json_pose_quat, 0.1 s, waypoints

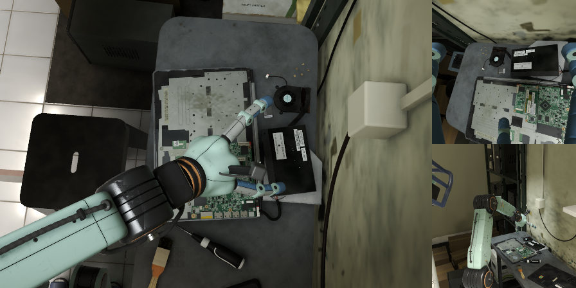R 440 -509 227, 46 -60 -66, -72 17 -67, 142, tips 0 -82 147, 71 41 147, -71 41 147. Camera 301 -454 899, 20 1 -98, 7 -100 1
{"arm": {"position": [0.440, -0.509, 0.227], "rotation": [0.037, -0.493, 0.765, -0.413], "gripper": 0.142, "thumb": [0.000, -0.082, 0.147], "index": [0.071, 0.041, 0.147], "middle": [-0.071, 0.041, 0.147]}}

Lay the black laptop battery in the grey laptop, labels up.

{"arm": {"position": [0.446, -0.533, 0.193], "rotation": [0.065, -0.388, 0.800, -0.453]}}
